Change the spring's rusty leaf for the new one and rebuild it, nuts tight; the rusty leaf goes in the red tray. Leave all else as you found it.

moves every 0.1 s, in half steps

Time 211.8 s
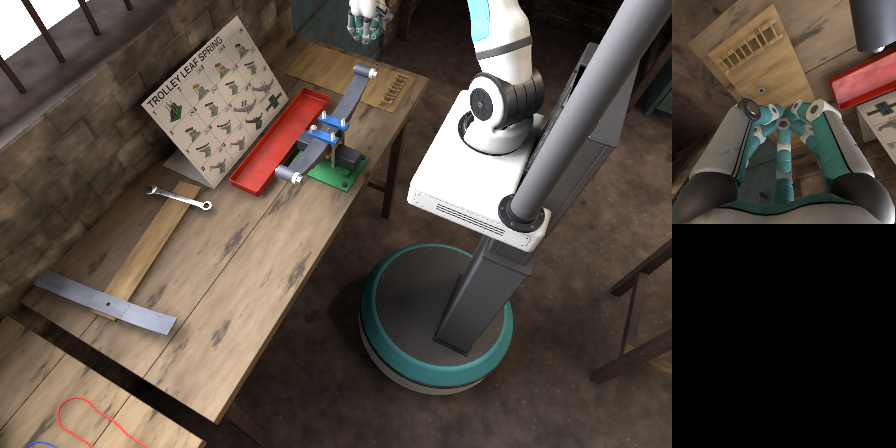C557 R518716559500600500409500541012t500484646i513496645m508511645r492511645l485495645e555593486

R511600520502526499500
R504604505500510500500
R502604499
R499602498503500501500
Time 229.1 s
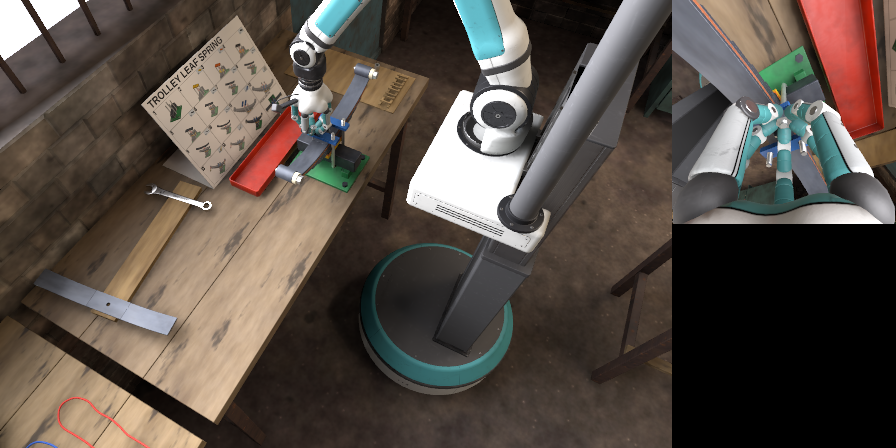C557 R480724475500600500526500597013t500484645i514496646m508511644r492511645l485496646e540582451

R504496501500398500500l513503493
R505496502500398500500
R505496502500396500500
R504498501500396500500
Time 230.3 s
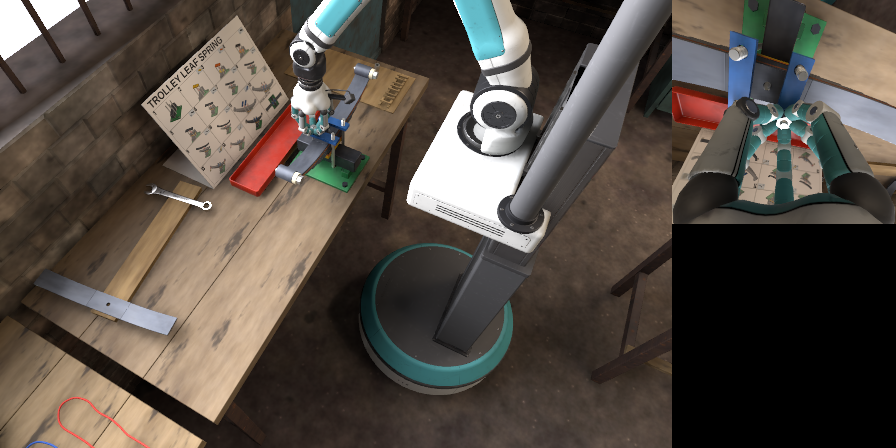C557 R480724474500600500414500449013t500485645i514497646m508511644r492512646l485496646e540582451

R505498502500398500500
R505498502500398500500
R505498502500396500500
R503498503500396500500
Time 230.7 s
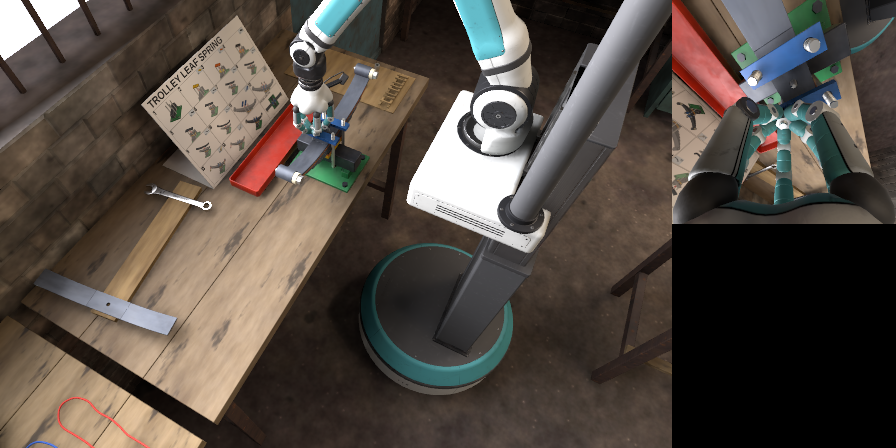C557 R480724474500600500476500403013t500485645i513496645m508511644r492512645l485495645e540582451

R503498503500396500500
R503498503500396500500
R503498503501404502500
R503498503501414502500
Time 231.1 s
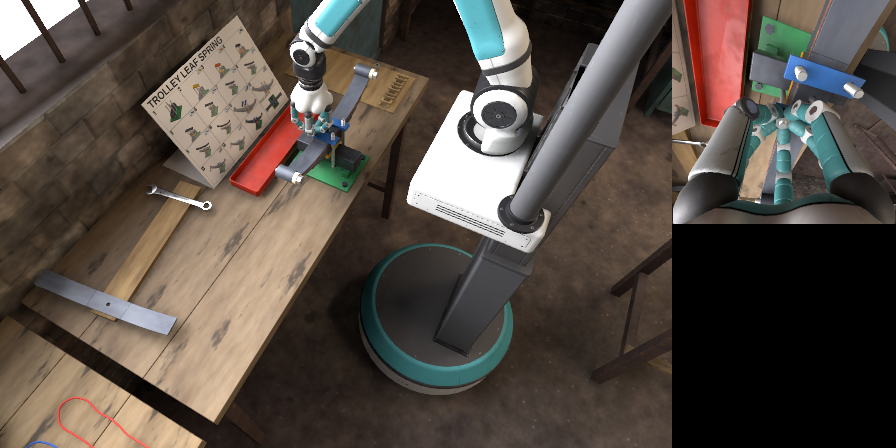C557 R480724475500600500550500413013t500485645i513496645m508511644r492511645l485495646e540582451

R503498503500440500500
R503498503500474500500
hold
hold
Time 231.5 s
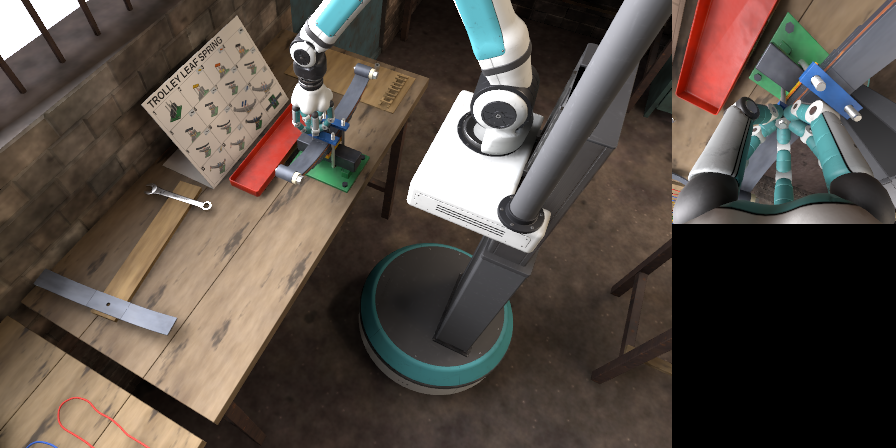C557 R480724475500600500572500430013t500484645i513496645m508511644r491511645l485495646e541582451

Rt500505497i490501495m497495497r505493496l511502495
R503498501500504500500t500502499i497500499m499499499r501498499l503501499
Rt500499500i501500500m500501500r500501500l499500500
R503498503500504500500m500501500
R503498501500504500500t500499500m501501500r500500499
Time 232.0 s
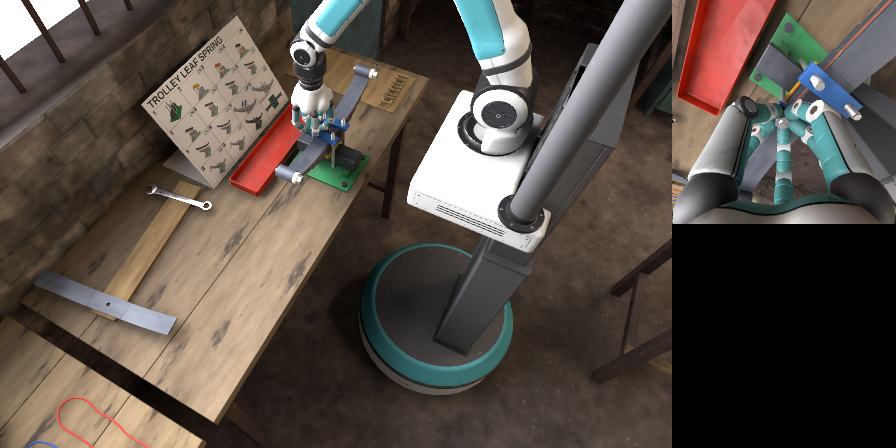C557 R480724475500600500570500429016t500483646i514496646m508512644r490513646l483495646e541582451

R503498501500512500500t500499500i501499500r500500499l500499500
R503500501500546500500t500497500i503499500m502502500r498502500l497498500
R503500501500582500500t500497500i504498500r497503500
R503498501500598500500i503499500l497499499
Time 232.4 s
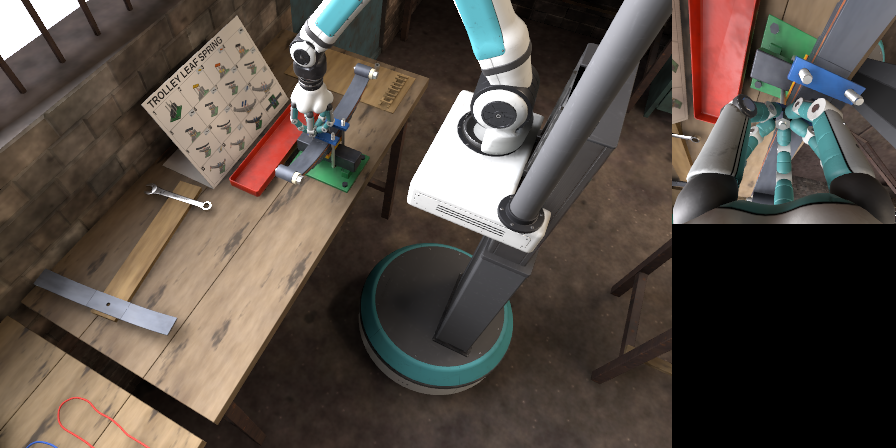C557 R480724475500600500542500409020t500481646i516495646m510513644r489515646l481494646e540582451

R503498501500602500500m501501500l499500500
R503498501500602500500i501500500m501501500
R503498501500602500500t500499500i502499500m501501500r500501500
R503498501500602500500i503499500m502503501r499502500l499500500
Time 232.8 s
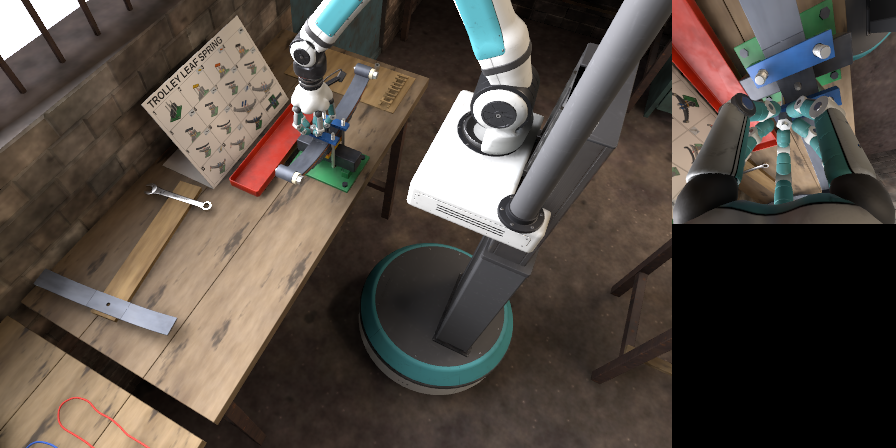C557 R480724475500600500467500406023t500480646i518494646m511515644r488516646l479494646e541582451

R503498501500602500500t500498501i503499501m502503502r499502501
R502498499500602500500t500498501i503499501m502503502
R502498499500602500500l499499501
R503498501500602500500
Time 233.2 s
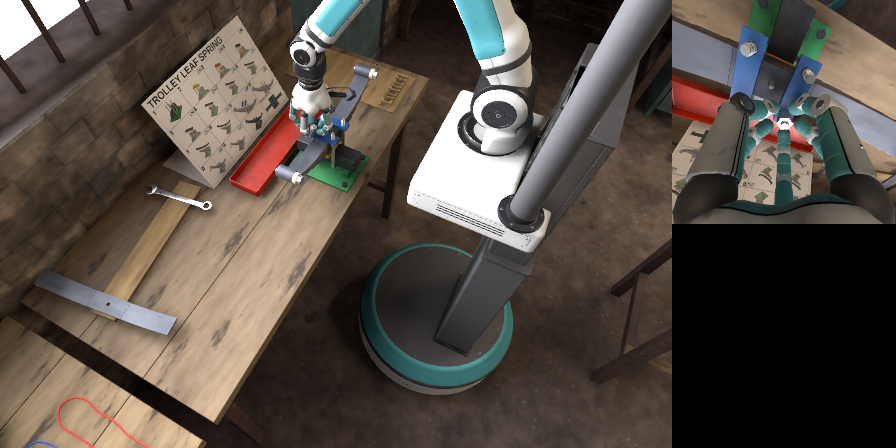C557 R480724475500600500410500457029t500478646i521493646m513518646r487518646l479494646e540582451

R504498501500602500500
R504498501500602500500
R503498501500602500500
R503498501500602500500
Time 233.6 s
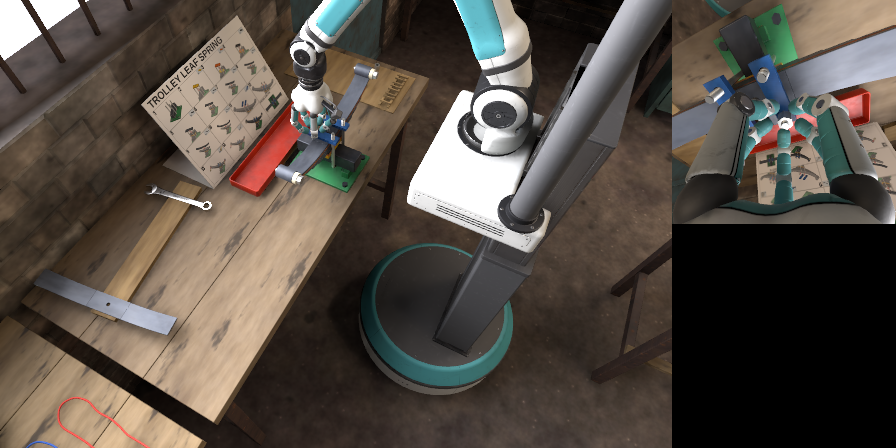C557 R480724475500600500405500533029t500477646i522493646m513518646r486518647l478493647e541582451

R503500501498602501500
R503500501498602501500
R503498501500602500500
R503498501500602500500
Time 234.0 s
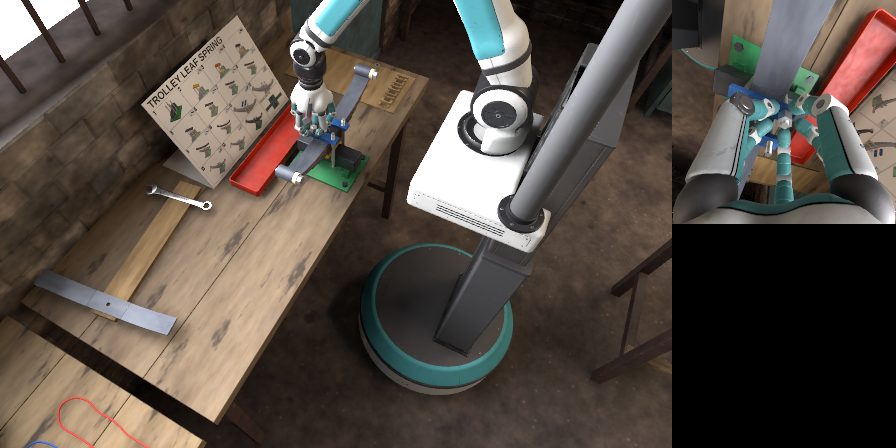C557 R480724475500600500456500590029t500477646i522493646m513518646r486518647l478493647e540582451

R503498501500602500500
R503498501500602500500
R503498501500602500500
R504498499500602500500
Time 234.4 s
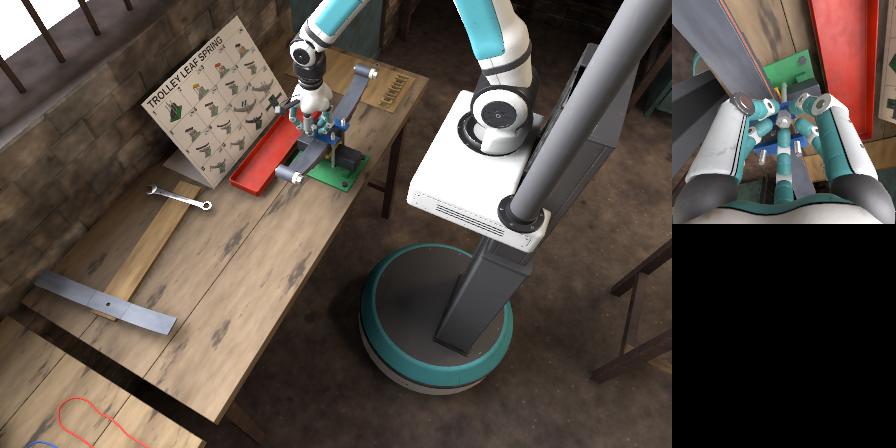C557 R480724475500600499532500595029t500477646i522493646m513518646r486518647l478493647e540582451

R504498501500602500500
R503498501502602499500
R503498501502602499500
R502498499501596502500
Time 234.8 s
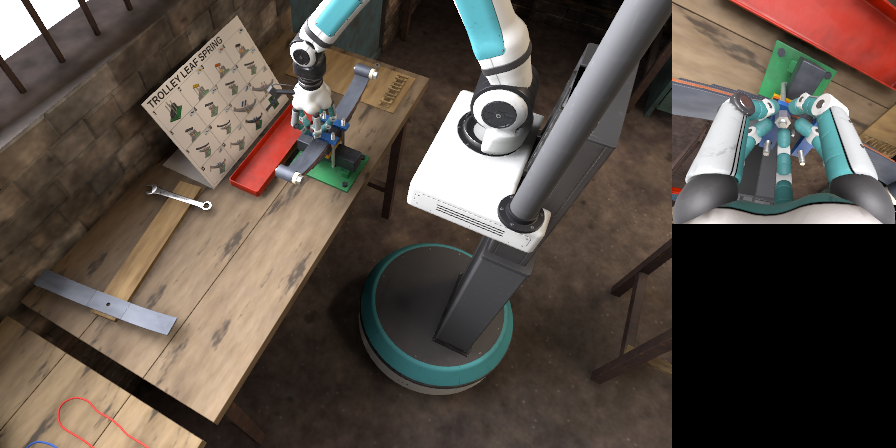C557 R480724475500600500589500545029t500477646i522493646m513518646r486518647l478493647e540582451

R503498501501586502500
R503498501500560500500
R503498501500526500500
hold
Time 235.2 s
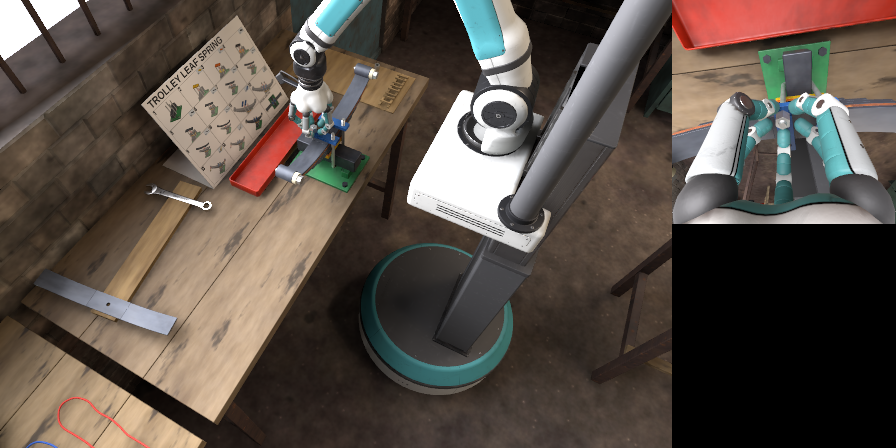C557 R480724475500600500600500502029t500477646i522493646m513518646r486518647l478493647e541582451

hold
Rt500502500i498500500m499499500r501499500l503501500
R504498501500498500500t500505500i496501500m497496500r503496500l505502500
R503500501500496500500l506502500
R503500501500496500500t500505500i495502500m497496500r503496500l506502499
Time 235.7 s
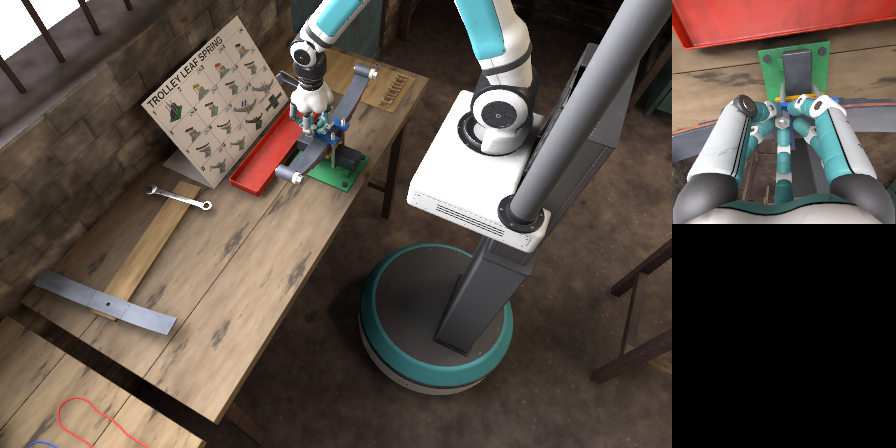C557 R480724475500600500600500503022t500481646i519494647m511515647r488516647l482494647e541582451

R503498501500496500500t500504500i495502500m497496500r503496500
Rt500501499i499501499m499499499r501499499
R503498501498496501500t500503498i495502497m497496497r503495497l507502496
R503498501498490501500t500505497i493502495m496494495r505493495l510503494
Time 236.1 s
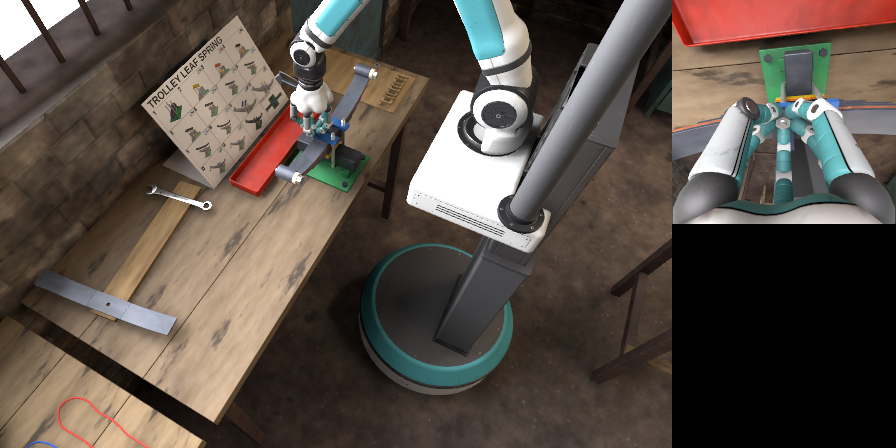C557 R480724475500600500600500506016t500483646i515495646m509512646r490513646l484495647e540582451

R503498501500454500500t500506497i492502495m495493495r505493495l511504494
R503496501500416500500i494502496m496494496
R504496501500400500500m496494496l511505494
R504496501501398502500t500507496i492502496m495493495r505492495l512505493
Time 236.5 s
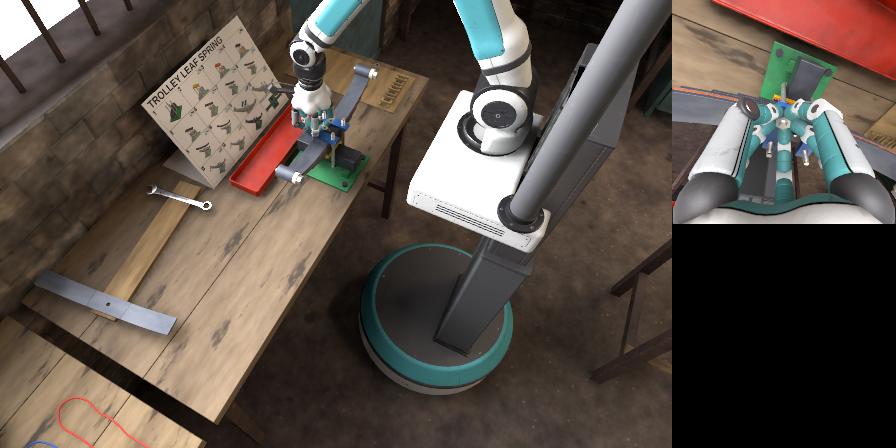C557 R480724475500600500583500556013t500484646i514496644m508511645r492512645l485494646e540582451

R504496501501396502500t500508496i491502495m494492495r505491495l513506492
R504496501500396500500t500508495i490503494m493491494r505490494l514506492
R504496501500396500500r505491494
R504496501500398500500
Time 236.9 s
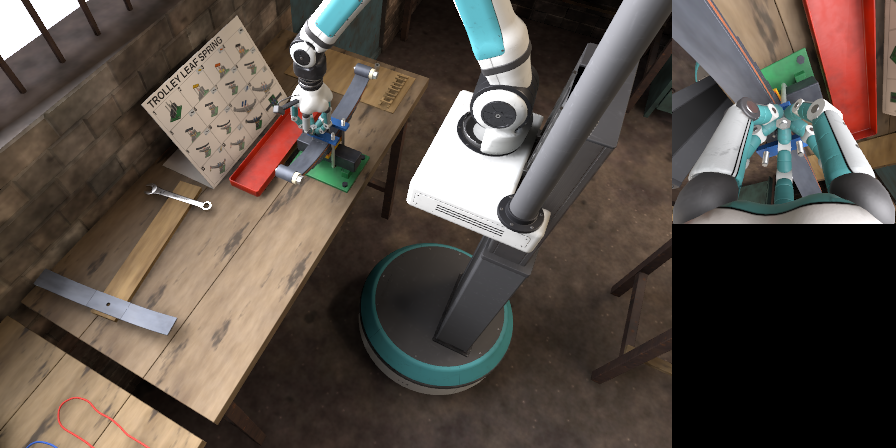C557 R480724475500600500519500598013t500485645i514496644m508511645r492512645l485495646e541582451

R504496501500398500500l513506492
R504496501500396500500
R505496502500396500500
R505496502499396498500
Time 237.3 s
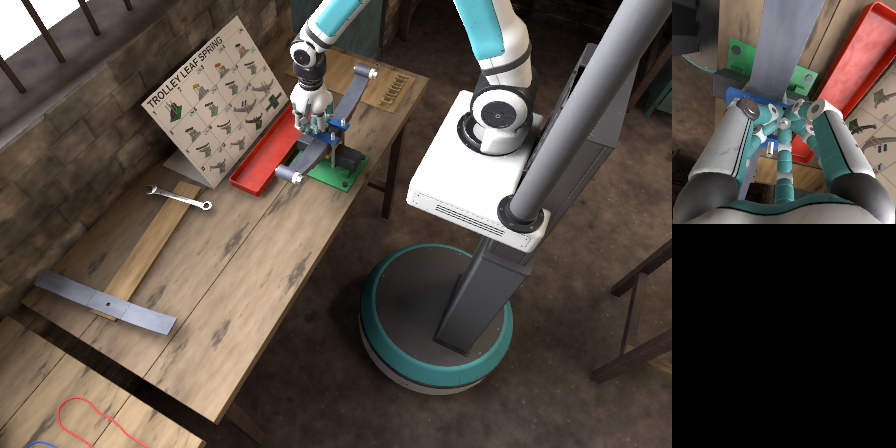C557 R480724475499600500444500583013t500485645i514496644m509511645r492512645l486495646e541582451

R505496502499396498500i489502494r503490495
R505496502500396500500
R505496502500398500500
R505496502500398500500
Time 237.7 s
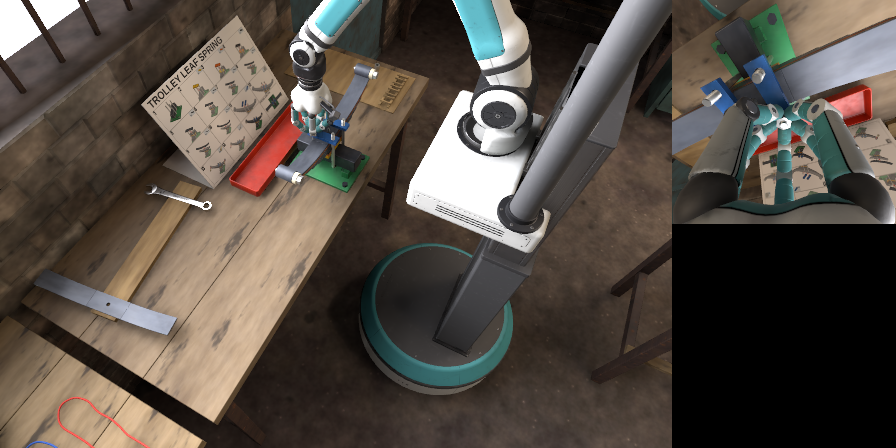C557 R480724475500600500402500518013t500485645i514496644m509511645r492512645l485495646e540582451

R505496502500396500500
R505496502500396500500
R505496502500396500500
R505496502500396500500
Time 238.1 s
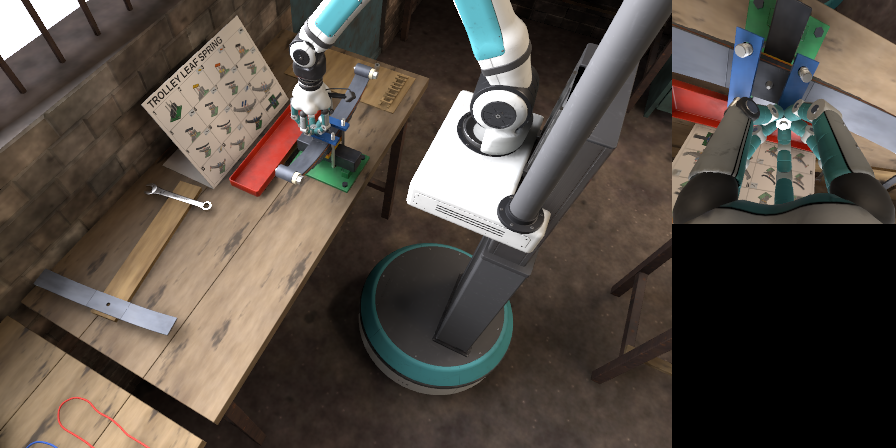C557 R480724474500600500418500443013t500485645i513496644m508511645r492512645l485495646e541582451

R505496502500396500500
R503496503500398500500
R503496503500398500500
R503496503500396500500
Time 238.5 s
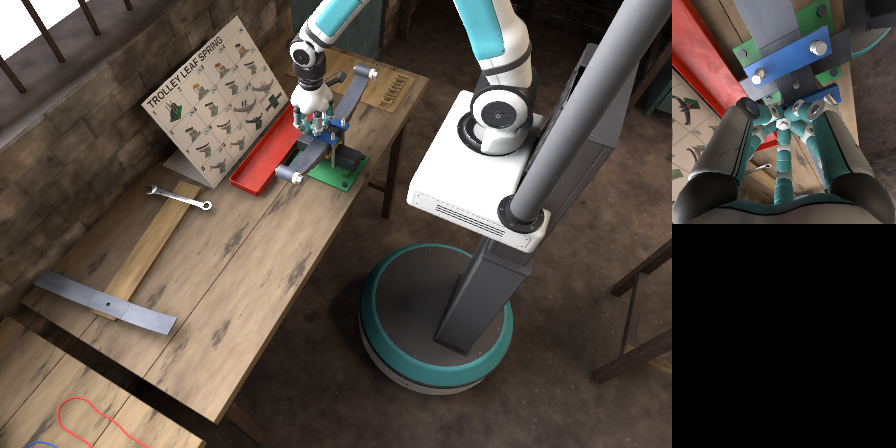C557 R480724474500600500482500402013t500485645i513496644m508511645r491512645l485495646e540582451

R503496503501396502500
R503496503501396502500
R503496503500402500500t500506497m494490493r504489494l514507491
R503496503500414500500
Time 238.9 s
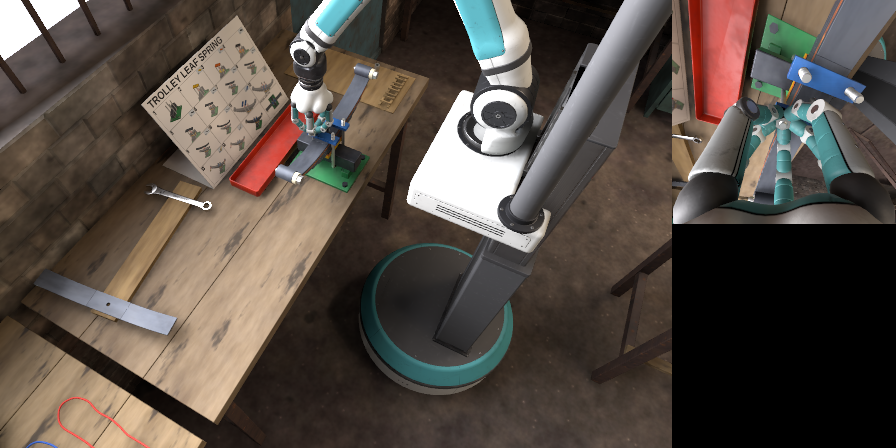C557 R480724475500600500557499417013t500485645i513496644m508511645r491512645l485495646e540582451

R503496503501440502500
R503496501501474502500
hold
Rt500505497i492500496m495493495r503492495l512506493
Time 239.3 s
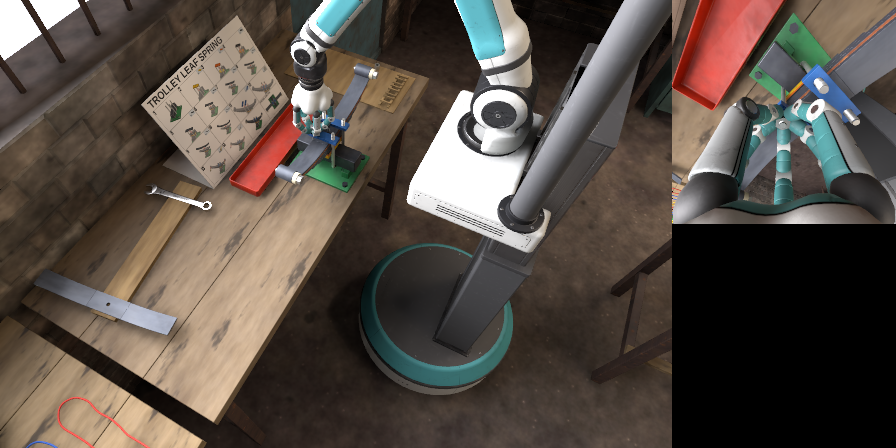C557 R480724475500600500577500436013t500485645i513496644m508511644r491512645l485495646e541582451

Rt500504498i495500497m497495497r501494497l509506494
Rt500502500i497500499m498497499r501497499l505503498
R503496503500502500500t500501500i500501500m500499500r500499500l501500500
Rt500499500i500500499m500500499r500500499l500499500
R503498501500504500500i501500499m500500499r500500499l500500499
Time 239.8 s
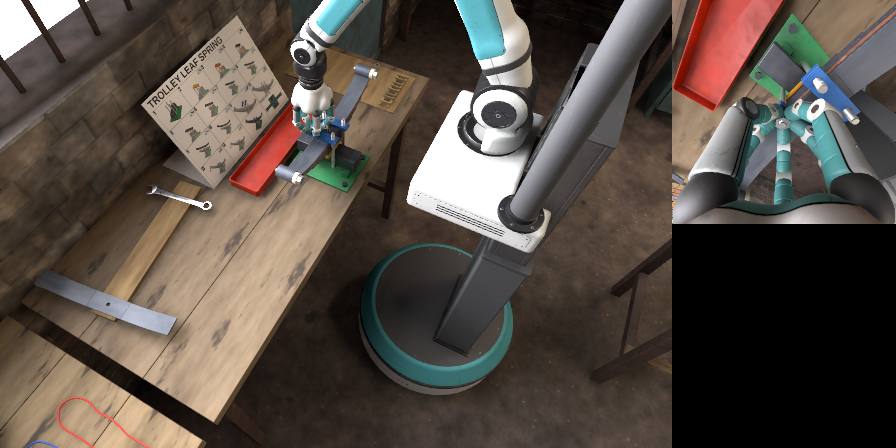C557 R480723475500600500576500435016t500484646i514496644m508512645r490513646l483494647e541582451

Rt500499499m501501499r500500499l500500499
R503498501500504500500t500498499i502499500r499501499l499500499
R503498501500530500500t500496500i504499501m502503500r498503500l496499500
R503498501500570500500t500497500i503499501r498503500l496499500
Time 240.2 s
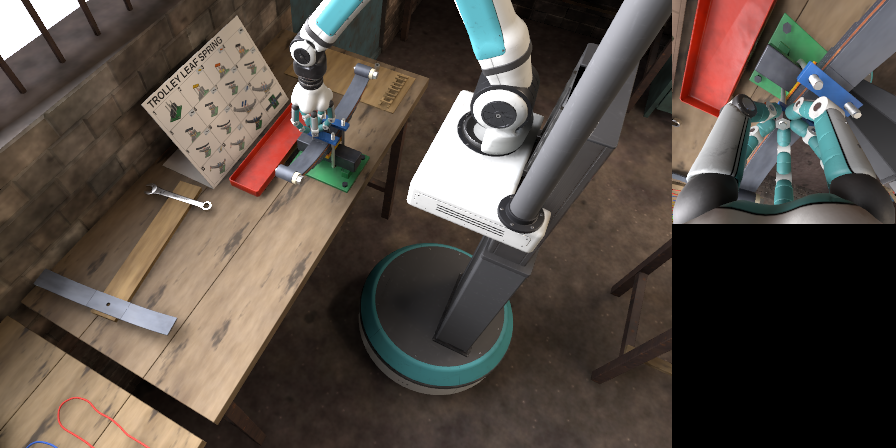C557 R480723475500600500563500422021t500481645i516495644m510514644r489515645l481494646e541582451

R503498501500594500500r498502500l498499500
R503498501500600500500t500498501i502499501m502503501r498502501l498499500
R502498499500602500500t500498501i503499501m502503501l499500500
R504498499500602500500t500498501i504499501m502503501
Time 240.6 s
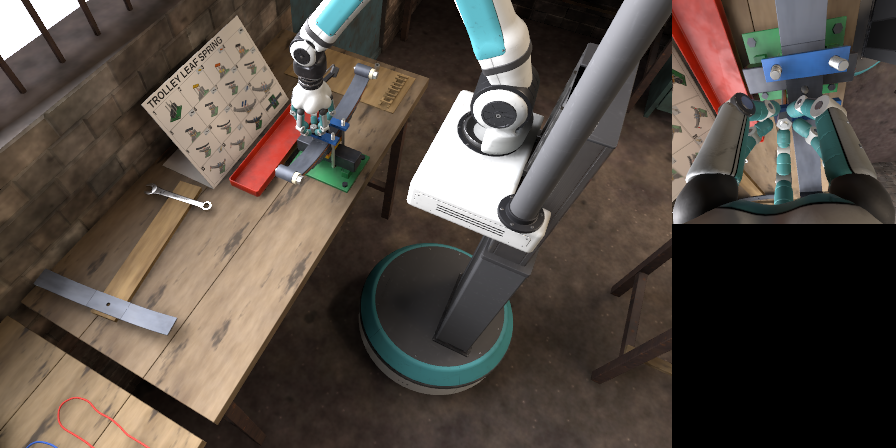C557 R480723475500600500491500400027t500479646i519494645m512517645r487518646l479493646e541582451

R504498501500602500500i503499501m502502501l499500500
R503498501500602500500t500499500i502499501r500501500
R503498501500602500500m501501501
R503500501500602500500
